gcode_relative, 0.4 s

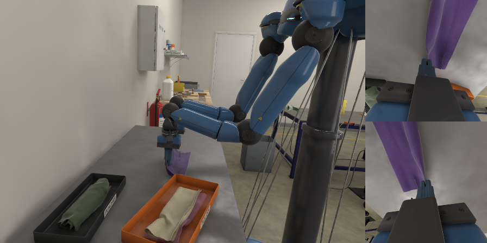R 526 -123 52, 0 0 -100, 100 -5 0, 2. L 529 84 50, 0 0 -100, -100 5 0, 2. Base. Camera 414 1003 469, 7 -97 -24, -100 -8 5

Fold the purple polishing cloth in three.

T1 G91 G1 X-1.7 Y-0.5 Z-22.0 A-0.2 B-2.7 C0.0 S5.0
T2 G91 G1 X3.4 Y0.1 Z-21.7 A-0.1 B-2.6 C-0.4 S0.0
